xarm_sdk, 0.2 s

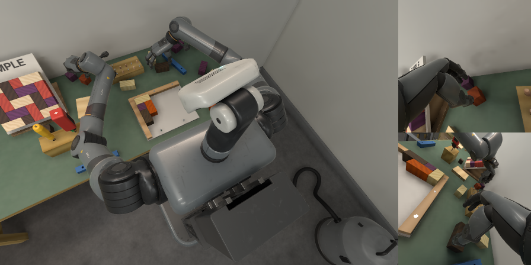R 650 -112 82, 1 8 -100, 16 98 8, 81, tips 17 -2 123, 28 95 125, 6 96 125, -13 40 67. L 762 248 76, 20 13 -97, -80 -55 -24, 45, tips 16 -16 124, 26 -78 125, 6 -77 125, -13 -41 67. Base. Camera -43 147 905, 30 -28 -91, -49 -87 10
right.set_servo_cartesian([650.1, -111.7, 82.1, 175.2, -0.3, 171.0])
right.set_gripper_position(718)
right.move_thumb(17.1, -2.2, 123.3)
right.move_index(28.0, 95.4, 124.7)
right.move_middle(5.6, 95.6, 124.5)
right.move_ring(-13.1, 40.2, 66.8)
left.set_servo_cartesian([762.2, 247.8, 76.0, -166.3, -0.1, -55.3])
left.set_gripper_position(396)
left.move_thumb(16.4, -16.1, 123.8)
left.move_index(26.3, -77.5, 124.8)
left.move_middle(5.6, -77.3, 124.7)
left.move_ring(-13.1, -40.7, 66.6)
base.move(0.0, 0.0, 0.0)

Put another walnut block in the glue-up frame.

right.set_servo_cartesian([672.0, -127.7, 72.9, 177.8, -0.1, 169.7])
right.set_gripper_position(716)
right.move_thumb(17.2, -2.1, 123.4)
right.move_index(28.5, 94.9, 124.6)
right.move_middle(5.6, 95.8, 124.5)
right.move_ring(-13.2, 40.2, 66.5)
left.set_servo_cartesian([762.4, 247.7, 76.0, -166.4, -0.1, -55.3])
left.move_thumb(16.5, -15.9, 123.8)
left.move_index(26.2, -77.1, 124.8)
left.move_ring(-13.2, -40.7, 66.7)
